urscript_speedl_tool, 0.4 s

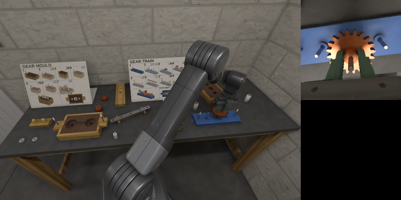R 425 616 563, -1 100 0, 100 1 5, 24. Base. Camera 704, 0 69 73, 100 0 0

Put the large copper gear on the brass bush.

speedl(in_tool([-0.001, 0.002, 0.023, -0.01, -0.01, 0.00]), a=5)
rq_move(255)
set_base([0.000, 0.000, 0.000])
